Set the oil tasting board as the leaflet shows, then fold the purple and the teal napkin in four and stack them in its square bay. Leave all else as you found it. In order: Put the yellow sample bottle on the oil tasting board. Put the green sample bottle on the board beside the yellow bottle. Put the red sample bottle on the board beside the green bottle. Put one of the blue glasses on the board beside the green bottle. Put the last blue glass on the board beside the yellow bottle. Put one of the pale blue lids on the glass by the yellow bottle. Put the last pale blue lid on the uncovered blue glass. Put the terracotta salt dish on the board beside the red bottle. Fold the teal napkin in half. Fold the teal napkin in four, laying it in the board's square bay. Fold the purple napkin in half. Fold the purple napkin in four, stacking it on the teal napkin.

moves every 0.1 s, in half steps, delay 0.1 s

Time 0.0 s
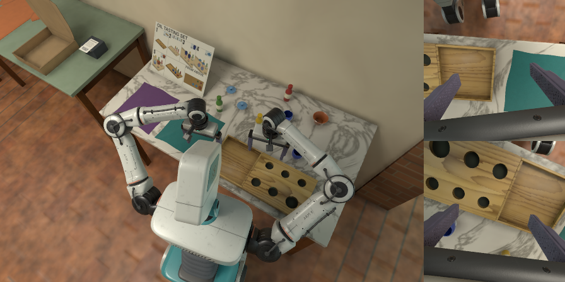C562 R540766373500600500407500537128e583711313 L473758381500600500407500537128e399704379

hold
B501500496
B502500487
B504500474
B506500461
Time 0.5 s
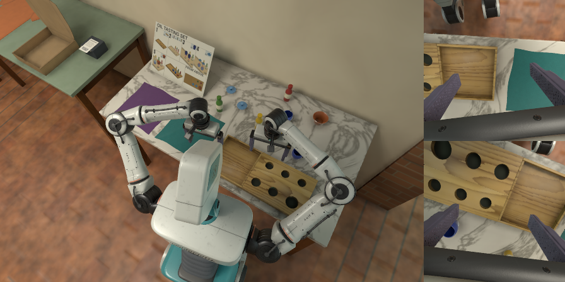C562 R542766371500600500408500540128e584711311 L476758382500600500408500539128e401704381

R502500499 L502500500 B508500450
B510499441
L502500499 B511499434
B512499429
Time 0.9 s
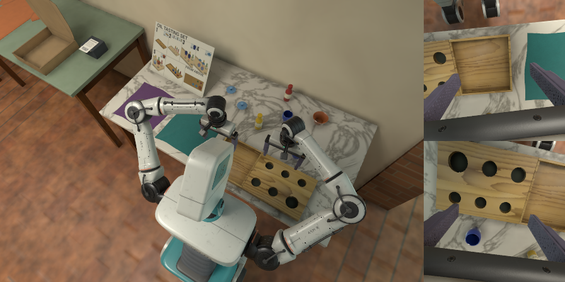C562 R557766361500600500416500554128e588711297 L493758383500600500416500554128e417704393

B512499427
B512499427
R500500498 B511500430
B511500435
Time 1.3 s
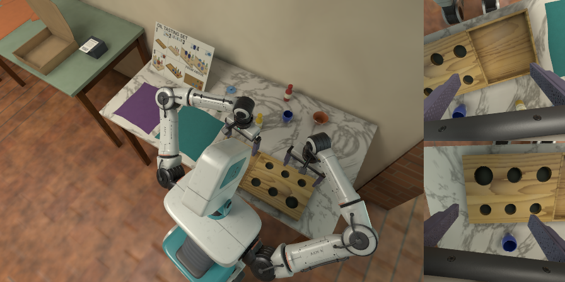C562 R574766344500600500430500572128e589711274 L517758379500600500430500572128e445704406

B510499442
B508499451
R500500500 B506500462
L498500501 B504500474
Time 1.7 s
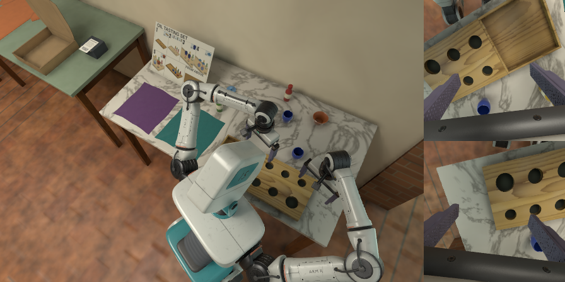C562 R584766329500600500444500583128e587711256 L533758373500600500443500582128e469704412

R499500504 B502500487
hold
hold
hold
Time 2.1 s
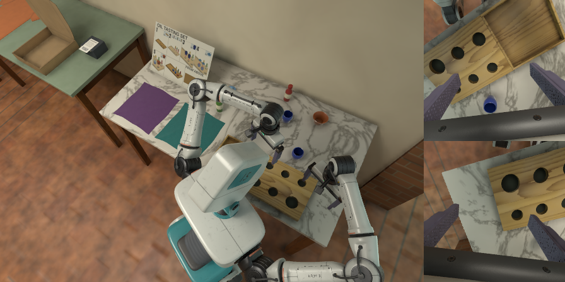C562 R585766326500600500447500585128e585711252 L536758372500600500446500584128e475704414

R500500500 L500500500
hold
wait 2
L502500499
L506502499499500498500
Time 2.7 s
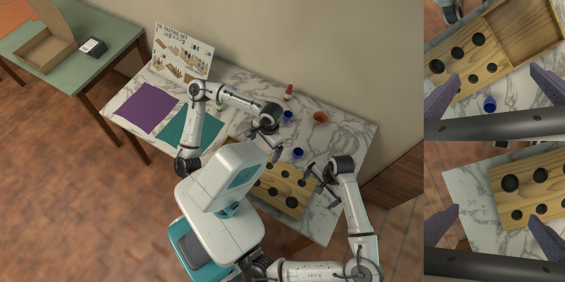C562 R585766326500600500447500585128e585711252 L536758372500600500446500584128e475704414

L513506499495502495500
L519510496494504492500
L524512493492504490500
L530512493491504487500
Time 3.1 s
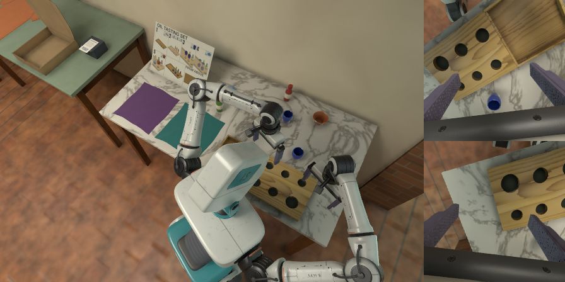C562 R585766326500600500447500584128e585711252 L540760371504600496448506585128e475705415

L536512494489506485500e498512510
L543514494490506483500e495512511
L547514493488506481500e496518516
L551514492485508478500e496524518
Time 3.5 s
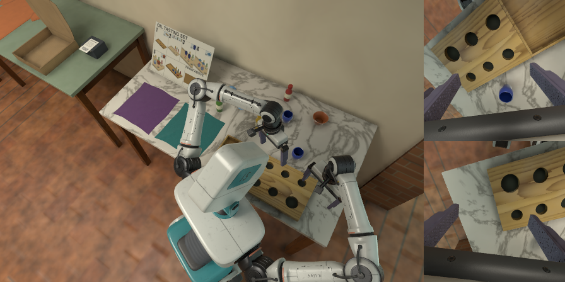C562 R585766326500600500447500585128e585711252 L548763370516598488453519586128e475708417

L557512493486508474500e495526519
L561508494487508470500e493528521
L563506495485510468500e491530520
L566502497486508466500
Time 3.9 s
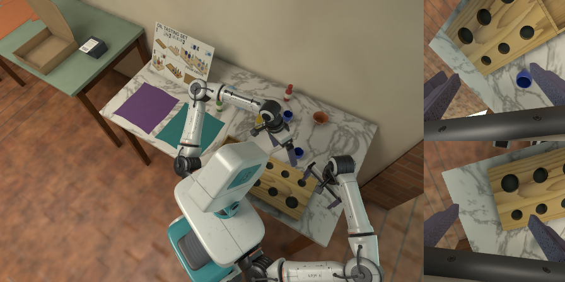C562 R585766326500600500447500585128e585711252 L561765368534591475465537586128e474714421

L568498500486508464500
L565492503487508460500e487538521
L564488507490506456500e483536521
L561482511490506454500e483538521
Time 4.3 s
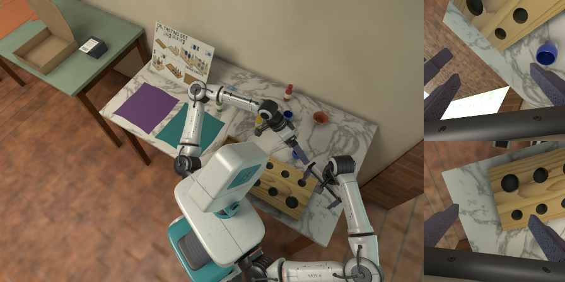C562 R585766326500600500447500585128e585711252 L576764369556574464484553583128e472722426

L558478516491506453500e481542520
L553474521493504451500e479542518
L545466527496502448500e475544517
L536460531499500446500e473546516
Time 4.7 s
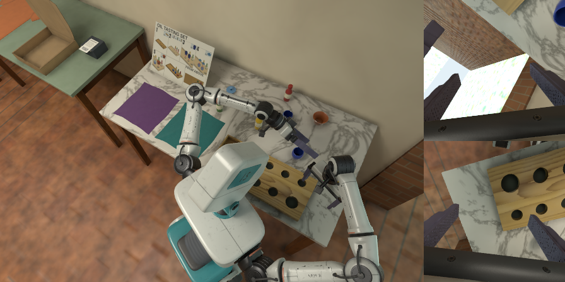C562 R585766326500600500447500585128e585711252 L589759373577547457508559580128e468731430

L524454537501498445500e470540513
L515448541504496441500
L504440544508494440500
L490430543513492435500e472528506
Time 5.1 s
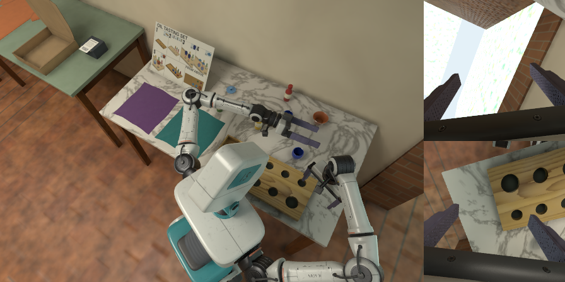C562 R585766326500600500447500585128e585711252 L593748381591511460531549582128e462741433

L475416535523494431500e472520504
L459404517532498427500e481516502
L446404493540504429500e485506501
L440416469546510435500e492498500
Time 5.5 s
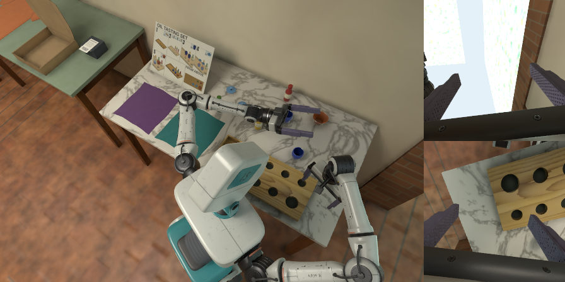C562 R585766326500600500447500585128e585711252 L586729386586470459545510589128e456746434

L438434448549514442500e502488499
L439456438551516449500e504488499
L438480432554518455500
L440502434556520462500
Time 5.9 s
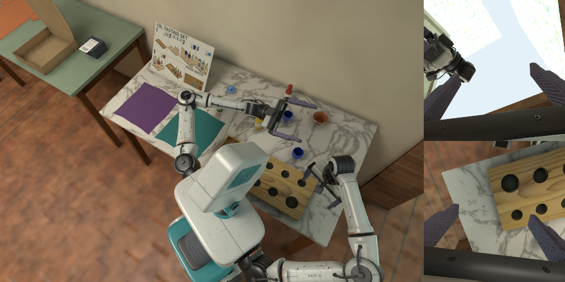C562 R585766326500600500447500585128e585711252 L572716375564458436547456577128e456744434

L443522437557522466500
L447542446558522471500e505482497
L451560457561522476500e505484497
L456572471562522480500e505484497
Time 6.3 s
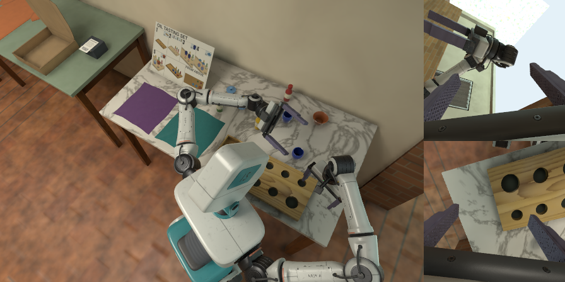C562 R585766326500600500447500585128e585711252 L560723362543479412541418540128e457740434

L462584487561520486500e503482497
L468592505562516490500e503484497
L474594523561514494500
L479592538561512496500
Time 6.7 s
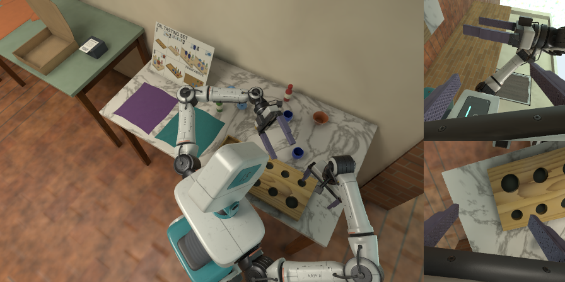C562 R585766326500600500447500585128e585711252 L551742361530519406534406492128e457737433

L481588553560510500500
L484582566559508504500e503482495
L488572577556504505500e505488497
L490562586554500505500e501488496
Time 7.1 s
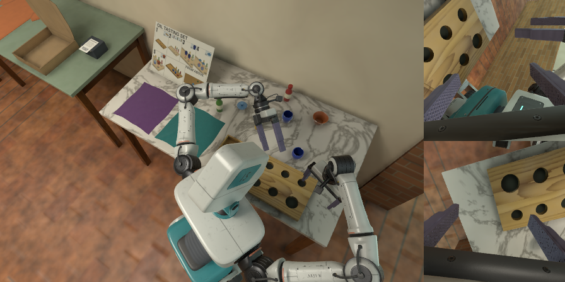C562 R585766326500600500447500585128e585711252 L547761373523559422532420449128e458732432

L490552592552498506500e501486496
L490542594550496508500
L489532596545494509500
L488522594543494508500
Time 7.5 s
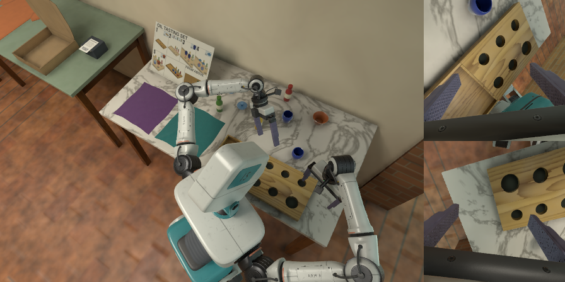C562 R585766326500600500447500585128e585710252 L545772394521585451537447424128e458730431

L487512589539492509500e503492497
L486506585535490508500
L487502579533490508500
L487496571529490507500
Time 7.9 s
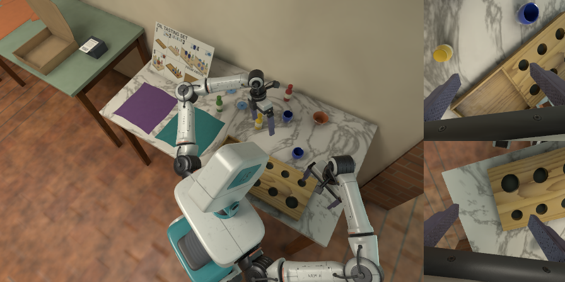C562 R585766326500600500447500585128e585711252 L542774414517596478545473415128e458727430

L487492563527492507500
L487492554523492506500
L489490547519492505500
L491490539516494504500
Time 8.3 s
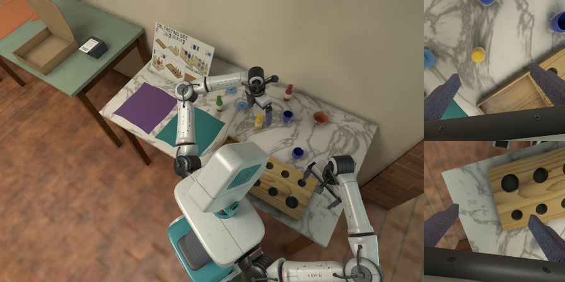C562 R585766326500600500447500585128e585711252 L539773428513599498551492415128e458725429

L491492529512494503500e500504502
L493494521508496500500
L497498514506498501500
hold
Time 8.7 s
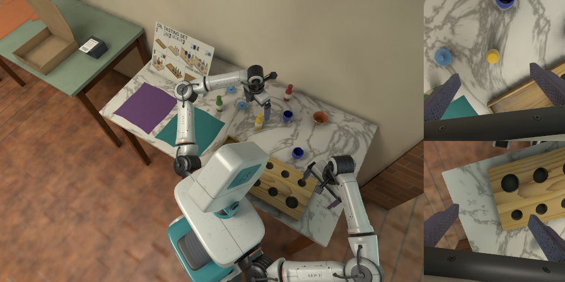C562 R585766326500600500447500585128e585710252 L538771434512599507555499416128e457725429

L500500500
hold
hold
R504500491501508502500
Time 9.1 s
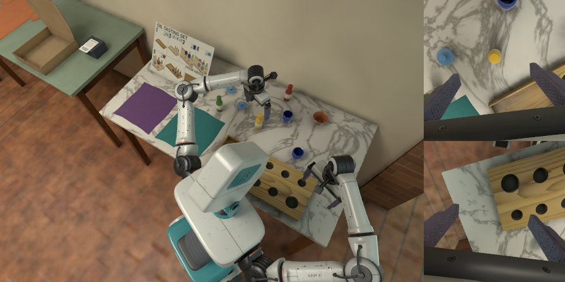C562 R585766326500600500447500585128e585711252 L538771434511599508555500416128e458725429

R509498481501516506500 L502502500500500500460
R513496472500524508500 L506512501500502500460
R517496465502530509500 L509526506500506500460
R518496461502534511500 L512538509500510500460
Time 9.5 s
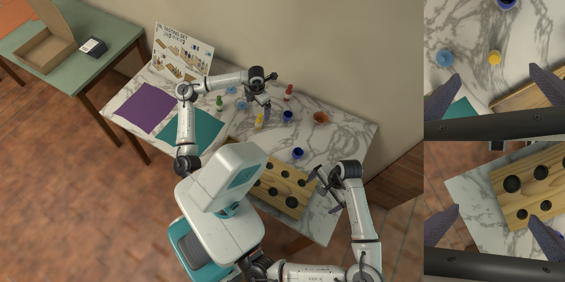C562 R587766321495600501459497591128e586712248 L538773434511599508554500416114e458725429

R518496461502534511500 L516542510500510500464
R519498463502534511500 L514536510500508498500
R520498461501534513500 L511526507500506498500
R518498461501534513500e493510459 L505514503500504500500
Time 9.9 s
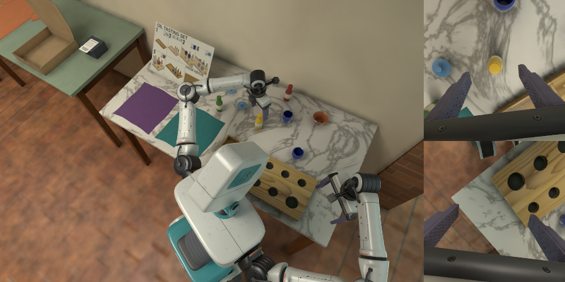C562 R591765313488599505485493599128e586715239 L541781436512599507548500412076e459728430

R520500461502534511500
R519500463502534511500
R519500463502534511500
R520500461502534511500
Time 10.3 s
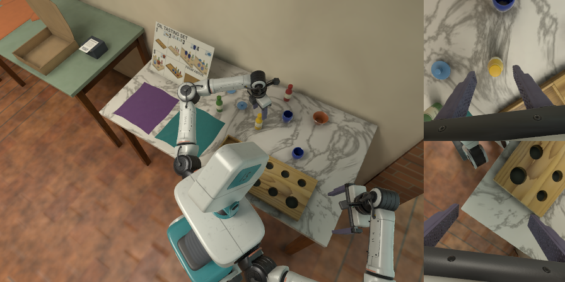C562 R595765304481597511513491599128e585718229 L542782437512599507547500412067e460729431

R520498461502534511500
R520498461502534511500
R519500463502534511500
R519500463502534511500
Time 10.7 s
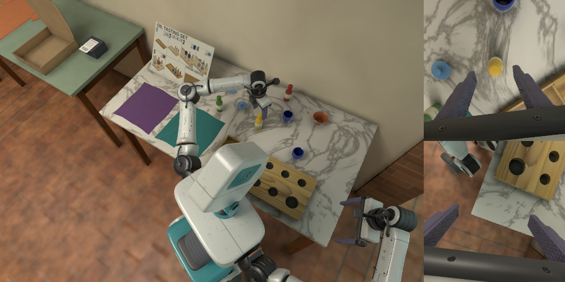C562 R600764296476595518540492591128e583723221 L542782437512599507547500412067e460729431

R521498464502534511500e487514468
R521498464502534511500e486510472
R519500463502534511500
R519500463502532511500
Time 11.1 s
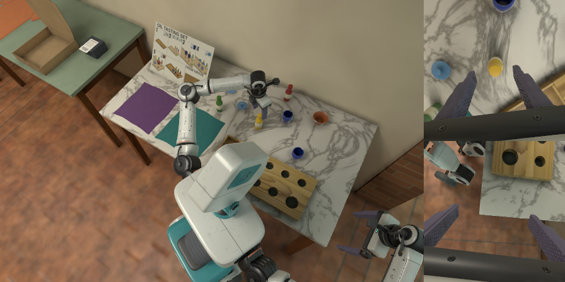C562 R604764287474593527563495577128e580727213 L542782437512599507547500412067e460729431

R521498466502530511500
R516500475500524508500
R511500482499516506500
R504500491500508502500
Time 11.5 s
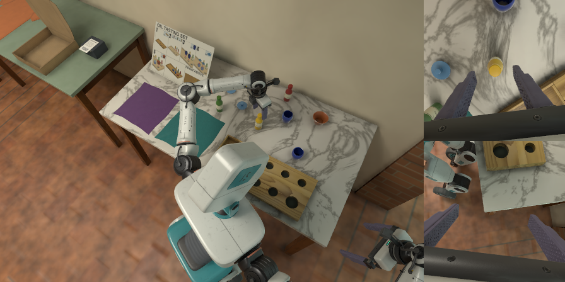C562 R608764281474591533578500563128e578731208 L542782437512599507547500412067e460729431

hold
hold
hold
R500500500 L499522498500500500483
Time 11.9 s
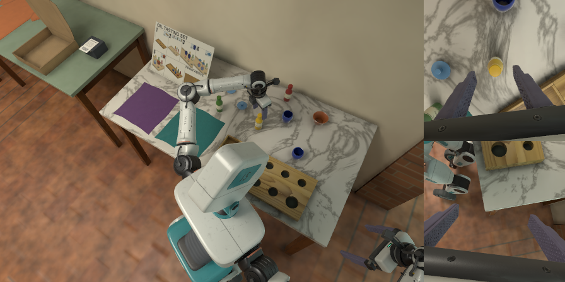C562 R608764280474591534579500561128e578732207 L542782437512599507547500412067e460729431

L499546496
L500558500
L501560502e497516505
L503560503e499514504
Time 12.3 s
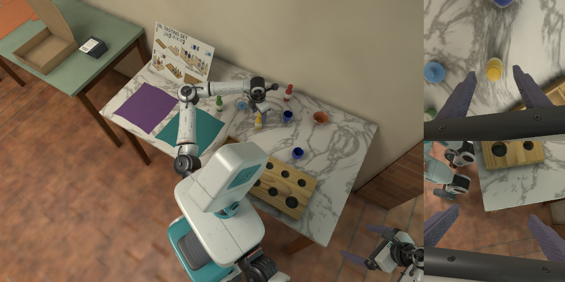C562 R608764280474591534579500561128e578732207 L542792436512599507547500412060e459732432

L506558501
L506552501
L503542503
L502524500
